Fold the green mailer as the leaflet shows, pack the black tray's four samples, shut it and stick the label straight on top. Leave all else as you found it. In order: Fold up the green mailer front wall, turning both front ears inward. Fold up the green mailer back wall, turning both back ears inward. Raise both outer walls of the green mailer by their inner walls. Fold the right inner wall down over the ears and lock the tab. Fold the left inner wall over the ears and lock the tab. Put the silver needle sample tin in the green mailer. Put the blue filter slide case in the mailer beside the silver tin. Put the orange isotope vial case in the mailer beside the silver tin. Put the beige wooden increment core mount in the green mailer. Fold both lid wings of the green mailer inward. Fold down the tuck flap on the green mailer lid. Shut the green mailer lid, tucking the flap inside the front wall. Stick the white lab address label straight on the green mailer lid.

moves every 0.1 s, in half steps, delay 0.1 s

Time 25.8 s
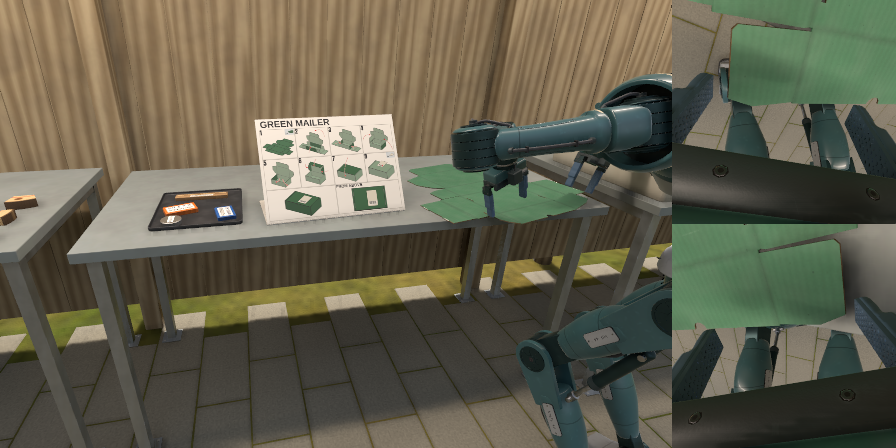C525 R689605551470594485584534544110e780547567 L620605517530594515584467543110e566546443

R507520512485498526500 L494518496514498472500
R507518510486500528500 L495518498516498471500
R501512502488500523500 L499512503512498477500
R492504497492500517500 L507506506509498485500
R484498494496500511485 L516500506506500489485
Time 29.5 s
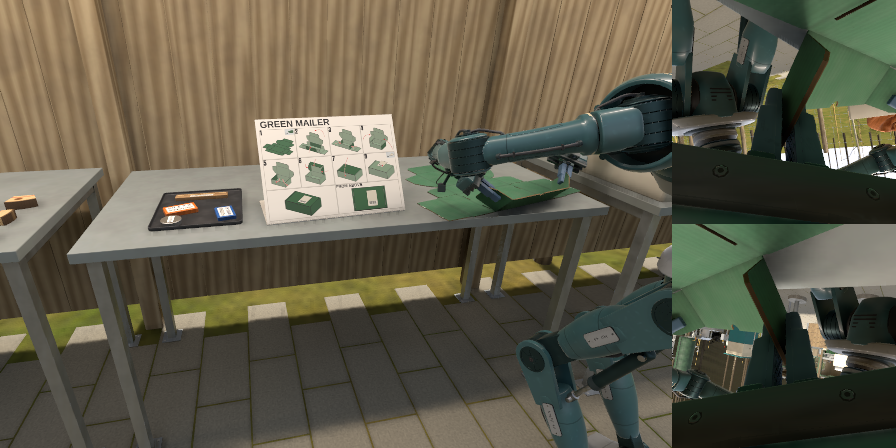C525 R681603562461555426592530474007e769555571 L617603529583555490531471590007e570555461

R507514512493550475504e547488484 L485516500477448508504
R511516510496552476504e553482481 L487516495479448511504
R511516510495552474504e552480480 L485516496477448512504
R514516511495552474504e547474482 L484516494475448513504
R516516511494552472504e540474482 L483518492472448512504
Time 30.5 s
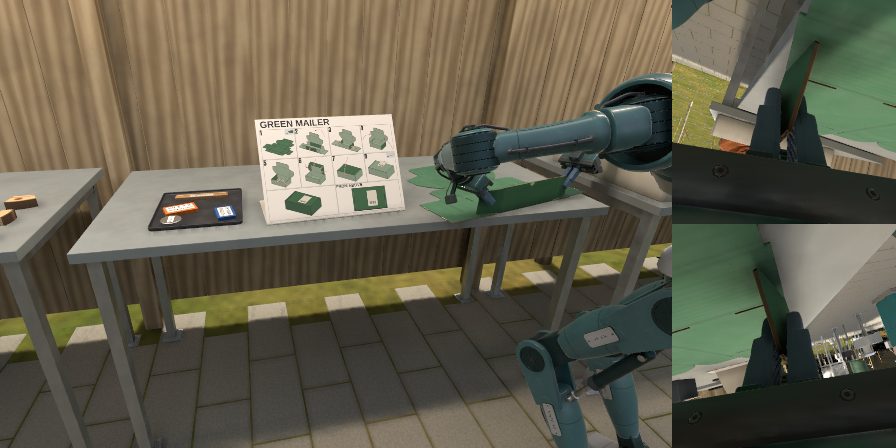C525 R683608566443568454550485415007e783548566 L612607529570568522457515589007e567548445

R495506509468510462504 L494508507450492495504e504492566
R496510511463502464504 L493510509450498491504e511502576
R494512511462496467500 L494510511451502487500
R494512511462494468500 L492512512450506485500
R495512509466496471500e423512518 L493510509454506485500
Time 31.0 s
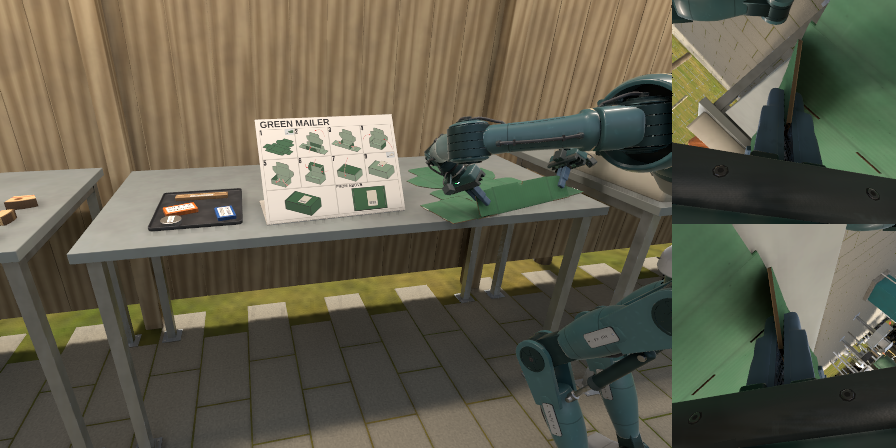C525 R682609569466565431532439427003e763551574 L610609531575565490457560568003e571549468

R498508505479496481500e449506509 L498508505471504493500
hold
hold
hold
R504500494527494506500 L505500491519506518500
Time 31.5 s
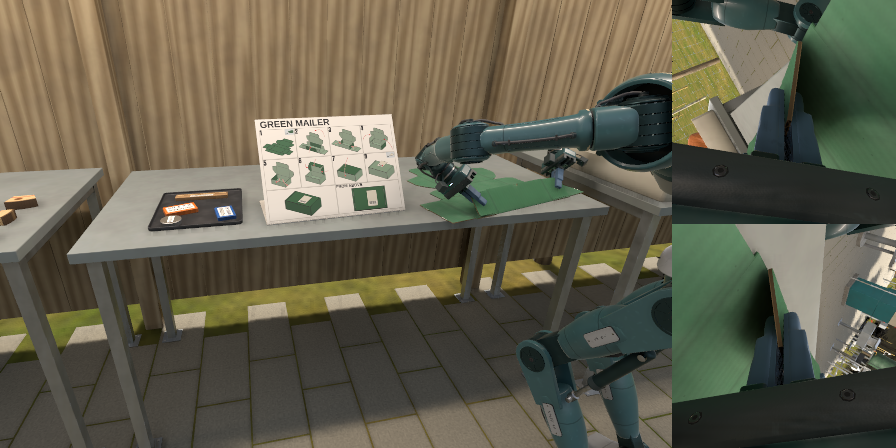C525 R682610570474558423526427437003e756551575 L609610532578558478462573557003e574551475

R510496489555488511500 L509496481538510538500
R514494487566486511500 L514496477545512548500
R515498489567484508500 L513500479539514549500e478454440
R515500494564482501500e533454495 L509502481531516552500
R515502495562478493500 L507502482524518555500
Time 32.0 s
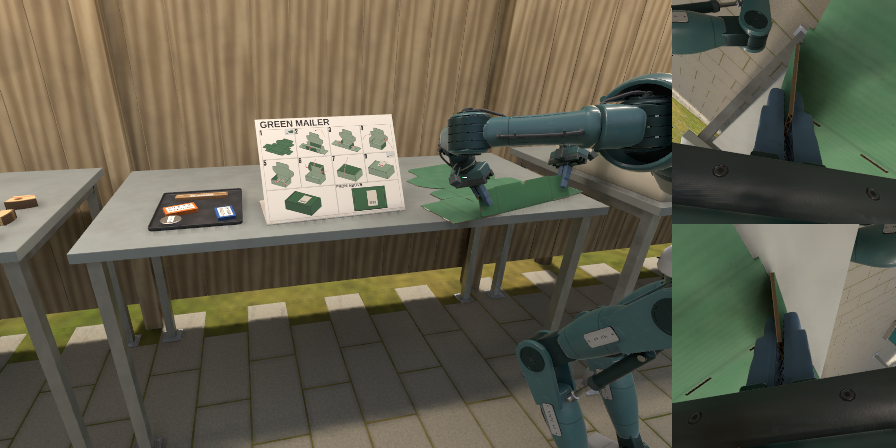C525 R685609567475586456539467414003e770541573 L611609528549587498448531580003e567539458

R511500500561474489500 L505502487519522555500
R505500502554470490500 L502500495515528550500
R496498511543458488500 L499498507509540542500
R487498516533446486500 L496498517502552534500
R484498518528440484500 L497498523498558529500e518480562
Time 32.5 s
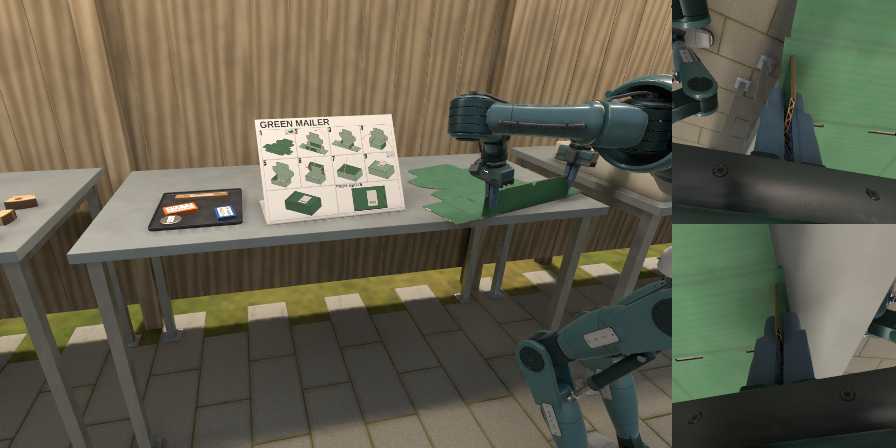C525 R687609569490599497565504424003e764535576 L612609527507599508468495595003e568534464

R481498517526440484500e446484512 L500498524497558528500
R478498514523438488500e452480510 L502498525498560525500
R474498509520436491500 L507498525499562522500
R471500504515434494500 L511500526499564518500
R469502498513434494500 L516500528499566513500
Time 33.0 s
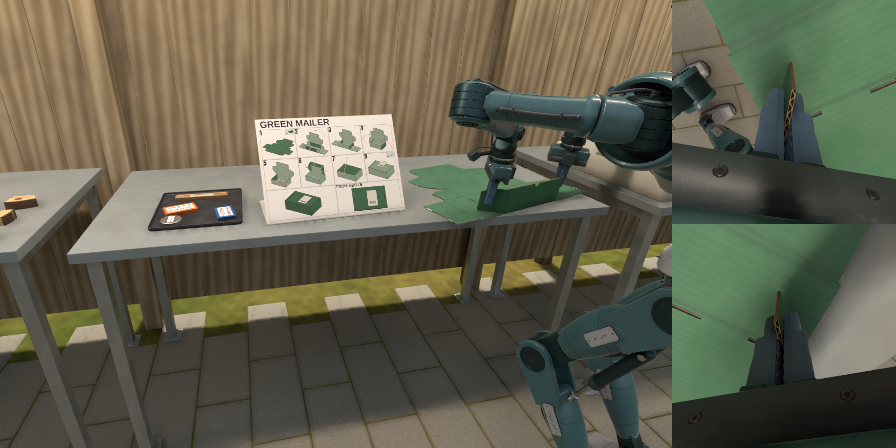C525 R682608573497599514596507473003e754531578 L612608533489599510525493596003e572529474

R467502495511434495500 L520502526498566512500
R466504493509434496500 L520504526498564512500
R466506493509434496500 L521504528498566512500
R468506492509434496500e474492500 L521506528500566511500
R470506491509432496500 L522506525501566508500
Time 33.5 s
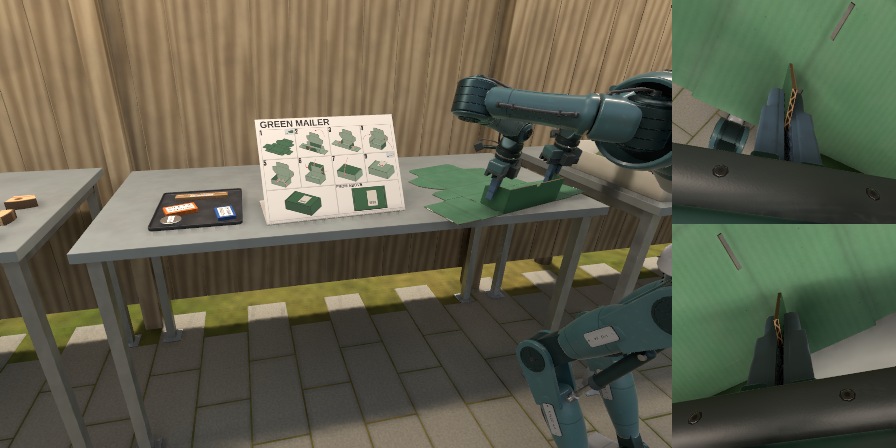C525 R673607572491598520594502535003e747529578 L617607540488598518578498563003e574528480

R473506488507432497500 L524506520501564508500
R479506483504432498500 L528506514501566506500
R482506477502430499500 L530506509500568504500e507492510
R484506474502430499500 L532506504499568503500
R485506471502430499500 L530506500498568501500
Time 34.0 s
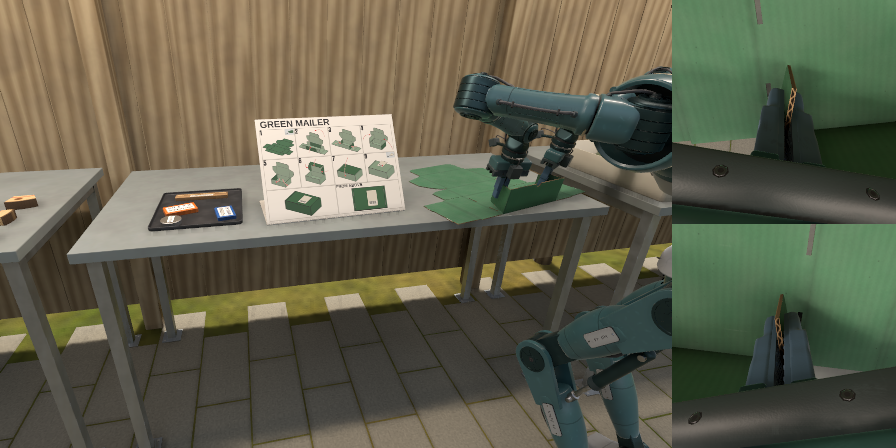C525 R667607568484597517561496579003e744528578 L623607543493597523599504512003e576526483

R487506471500430500504 L532506499497570499500
R489506474497436499500 L530504500499564498500
R493502483498458501500e504496500 L518502501501542497500
Re502496499
R499500498497494503500 L500500500
